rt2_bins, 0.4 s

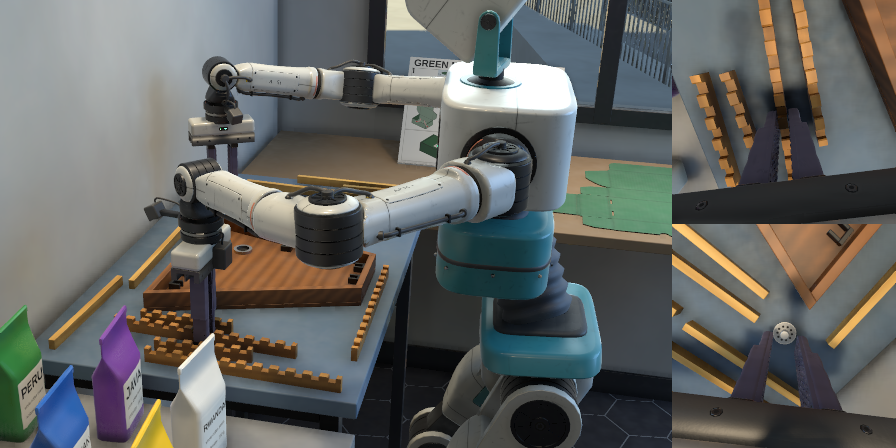R 600 -230 907, 0 0 -100, 89 45 0, 26. L 492 275 870, 0 0 -100, -11 -99 0, 12. Base. Camera 91 1547 1617, 14 -91 -39, -99 -16 2

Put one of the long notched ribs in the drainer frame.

0 128 128 128 128 128 128 202 128 128 134 128 128 128 254 128 128 128
